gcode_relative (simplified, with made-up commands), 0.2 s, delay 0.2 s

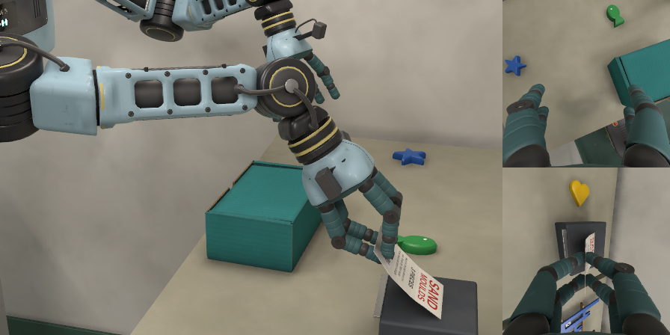R 720 -208 926, 57 1 -82, 82 1 57, 0, tips 19 -6 131, 19 5 131, -19 4 131, -19 -7 131. L 526 258 941, 39 -17 -91, -40 -92 0, 112, tips 19 66 131, 19 -66 131, -19 -66 131, -19 66 131. Base. Camera 787 -1004 1346, -26 89 -38, 96 27 -1

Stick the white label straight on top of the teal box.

T1 G91 G1 X0.3 Y0.8 Z4.8
